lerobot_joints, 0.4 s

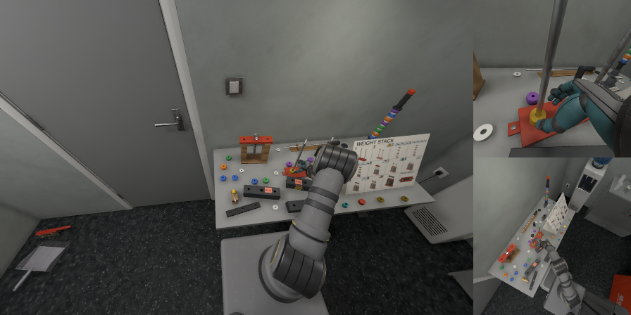R joints 35 54 -7 98 124 31 -99, 526 -264 65, 39 36 -84, 72 -70 4, 41, tips 13 12 105, 18 65 106, 3 65 105. Torso joints 580. Base. Camera 18 149 789, 66 -8 -75, -12 -99 0
{"j1.pos": 35.0, "j2.pos": 53.6, "j3.pos": -6.9, "j4.pos": 98.1, "j5.pos": 123.6, "j6.pos": 31.3, "j7.pos": -98.8, "grip.pos": 51, "thumb_x.pos": 12.8, "thumb_y.pos": 11.8, "thumb_z.pos": 104.7, "index_x.pos": 17.9, "index_y.pos": 65.4, "index_z.pos": 105.5, "middle_x.pos": 3.3, "middle_y.pos": 65.5, "middle_z.pos": 105.0, "t1.pos": 579.6, "forward.pos": 0.0, "left.pos": 0.0, "turn_left.pos": 0.0}

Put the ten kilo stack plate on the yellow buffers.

{"j1.pos": 40.8, "j2.pos": 50.6, "j3.pos": -12.3, "j4.pos": 88.0, "j5.pos": 78.0, "j6.pos": 48.7, "j7.pos": -83.9, "grip.pos": 89, "thumb_x.pos": 12.8, "thumb_y.pos": -2.7, "thumb_z.pos": 104.8, "index_x.pos": 17.9, "index_y.pos": 81.4, "index_z.pos": 105.5, "middle_x.pos": 3.3, "middle_y.pos": 81.5, "middle_z.pos": 105.0, "t1.pos": 579.6, "forward.pos": 0.0, "left.pos": 0.0, "turn_left.pos": 0.0}
